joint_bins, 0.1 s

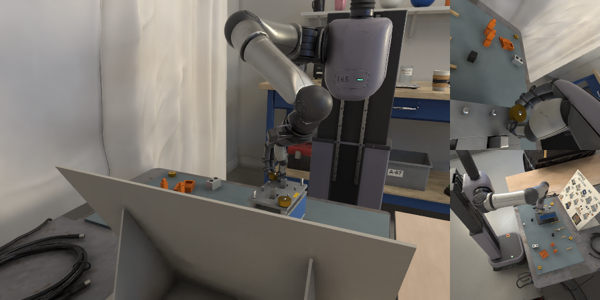R joints 101 21 56 88 109 97 10, 435 -107 867, 0 0 -100, -65 -76 0, 22, tips 13 21 105, 21 56 106, 5 56 106, -8 34 55. Torso joints 775. Base. Camera 1099 101 1146, -85 -43 -31, -45 89 0

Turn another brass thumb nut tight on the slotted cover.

128 128 128 128 128 128 128 12 129 139 123 127 118 126 128 121 125 128 128 127 128 128 128 128
